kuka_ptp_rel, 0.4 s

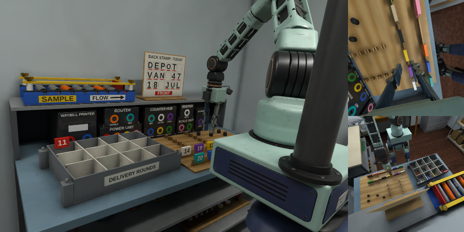R joints 55 40 34 108 -32 42 -91, 450 -221 907, 0 0 -100, -100 2 0, 30. Torso joints 392. Base. Camera -196 522 1171, 75 -62 -23, -62 -78 9

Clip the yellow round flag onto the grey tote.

PTP_REL {A1 -0.11, A2 3.83, A3 -2.88, A4 -0.59, A5 -2.48, A6 -3.42, A7 -0.32}
